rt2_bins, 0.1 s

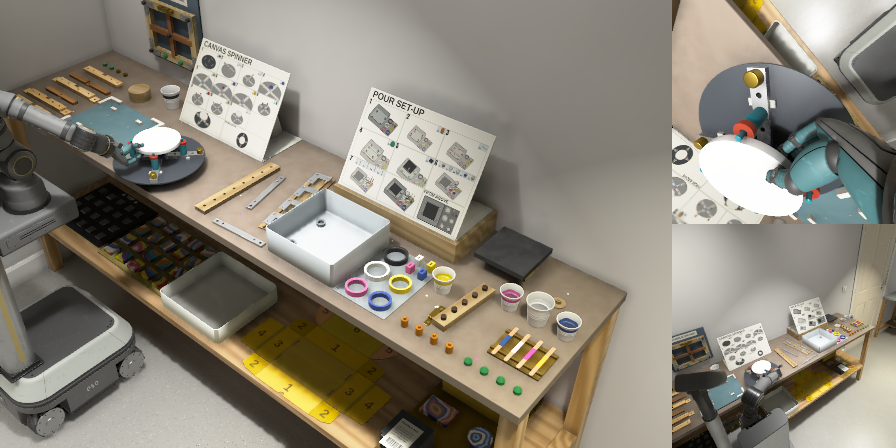R 342 -268 953, 100 0 -6, -6 7 -100, 7, tips 13 28 104, 19 47 105, 5 48 105. Base. Camera -820 -2094 2248, 60 52 -61, 66 -75 -1

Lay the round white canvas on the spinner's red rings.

0 128 128 128 128 128 128 255 128 128 128 128 128 128 128 128 128 128 128 128
